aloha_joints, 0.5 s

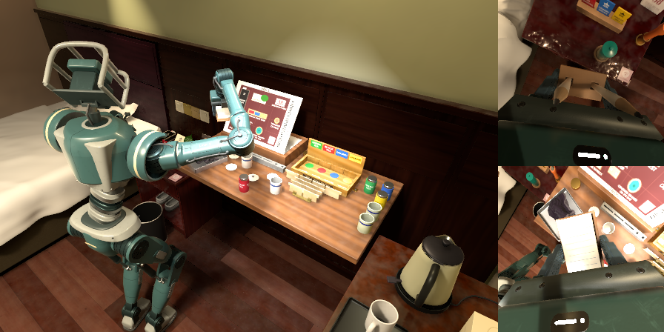R joints 107 63 -75 103 -77 93 6, 468 -269 623, 33 25 -91, 62 -79 0, 68. L joints 65 58 -86 66 -101 45 12, 583 456 245, 42 0 -91, 0 -100 0, 72. Torso joints 408. Base. Camera -662 -931 1239, 74 35 -57, 43 -90 0
[1.139, 1.008, -1.499, 1.160, -1.763, 0.786, 0.210, 0.65, 1.875, 1.096, -1.310, 1.800, -1.343, 1.623, 0.111, 0.62, 0.408, 0.000, 0.000, 0.000]

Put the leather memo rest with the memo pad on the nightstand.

[1.140, 1.012, -1.499, 1.166, -1.766, 0.786, 0.214, 0.56, 1.876, 1.097, -1.309, 1.801, -1.342, 1.624, 0.110, 0.55, 0.408, 0.021, 0.073, -0.079]
